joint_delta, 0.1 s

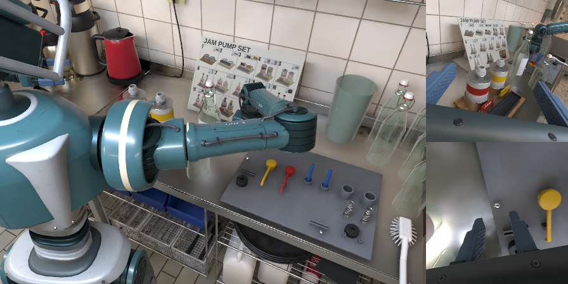R joints 101 81 -120 100 -91 71 39, 392 -461 81, 0 0 -100, -34 -94 0, 35. L joints 67 66 -76 98 -12 45 -94, 498 167 273, 24 -97 -10, -97 -24 -1, 110. Torso joints 508. Base. Camera -400 -401 819, 73 6 -68, 7 -100 0

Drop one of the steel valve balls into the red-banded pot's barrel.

R492496497496499489500500
